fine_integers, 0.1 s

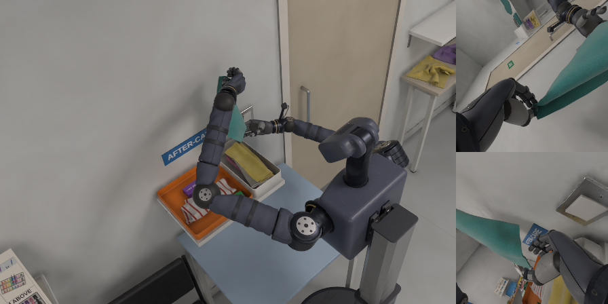R 629 -11 507, -26 94 24, 96 27 0, 40, tips 15 20 124, 21 74 125, 4 75 125, -13 75 122, -27 77 110. L 641 39 815, 97 -21 -10, 22 95 21, 2, tips 15 -42 121, 21 -58 124, 4 -60 125, -13 -56 122, -28 -58 109. Base. Camera -460 776 1763, 60 -37 -71, -63 -77 -13
62903,-1116,50707,-8573,-11216,-10894,3986,1527,1956,12407,2094,7428,12525,390,7457,12545,-1291,7486,12154,-2719,7674,10957,64065,3932,81502,3501,16347,42,161,1540,-4203,12148,2127,-5755,12394,418,-5973,12454,-1256,-5578,12172,-2787,-5767,10915,0,0,0

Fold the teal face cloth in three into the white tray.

62777,265,51011,-8458,-11234,-10736,3880,1527,1955,12507,2090,7387,12522,394,7418,12539,-1287,7451,12152,-2725,7649,10956,64025,3910,81494,3504,16346,38,0,1606,-4431,12071,2106,-5525,12318,420,-5911,12427,-1257,-5616,12173,-2794,-5761,10916,1,0,1
